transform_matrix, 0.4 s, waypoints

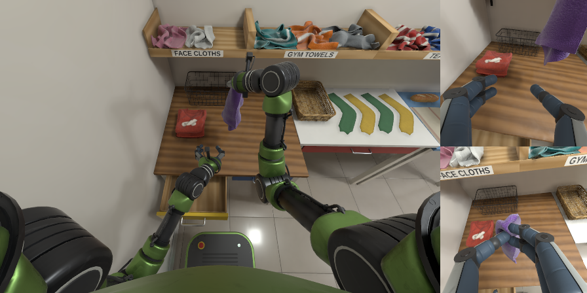R 640 -82 1231, 75 -2 -66, -3 -100 0, 0, tips 0 -15 142, 12 0 146, -12 -3 144. L 505 49 994, 91 7 -42, 7 -100 -2, 55, tips 0 37 146, 12 -35 147, -12 -35 146. Base. Head 0 57. Camera 103 0 1639, 54 0 -84, 0 -100 0
right matrix: 0.660 -0.025 0.751 0.640 -0.017 -1.000 -0.019 -0.082 0.751 0.000 -0.660 1.231; gripper: 0.000; thumb: 0.000 -0.015 0.142; index: 0.012 0.000 0.146; middle: -0.012 -0.003 0.144
left matrix: 0.419 0.070 0.905 0.505 0.011 -0.997 0.072 0.049 0.908 -0.020 -0.419 0.994; gripper: 0.055; thumb: 0.000 0.037 0.146; index: 0.012 -0.035 0.147; middle: -0.012 -0.035 0.146
base: 0.000 0.000 0.000
head: 0.000 0.999

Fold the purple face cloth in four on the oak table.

right matrix: 0.660 -0.025 0.751 0.640 -0.017 -1.000 -0.018 -0.082 0.751 -0.001 -0.660 1.231; thumb: 0.000 0.007 0.131; index: 0.012 -0.022 0.133; middle: -0.012 -0.020 0.133
left matrix: 0.291 0.148 0.945 0.518 0.029 -0.989 0.146 -0.017 0.956 -0.015 -0.292 1.017; gripper: 0.056; index: 0.012 -0.036 0.147; middle: -0.012 -0.036 0.147
head: 0.000 0.998
